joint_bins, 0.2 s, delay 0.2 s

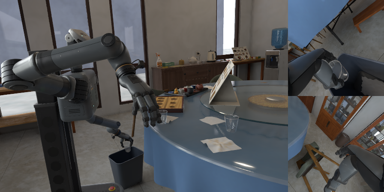R joints 79 138 -70 109 -93 77 -127, 377 -559 1001, 1 0 -100, 50 -87 1, 96, tips 17 -13 122, 29 106 123, 6 107 125, -18 107 121. L joints -25 19 20 74 67 -25 -62, 261 544 364, 7 13 -99, -99 -8 -8, 53, tips 17 -11 124, 26 -79 125, 6 -82 125, -13 -42 60. Torso joints 483. Base. Camera 343 -1183 1212, 6 97 -23, 99 -8 -7

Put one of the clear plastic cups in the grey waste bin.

128 128 128 128 128 128 128 255 128 128 128 128 128 128 128 128 128 128 128 128 128 127 128 127 126 129 130 102 128 128 128 128 128 128 128 128 128 128 128 128 128 128 128 128
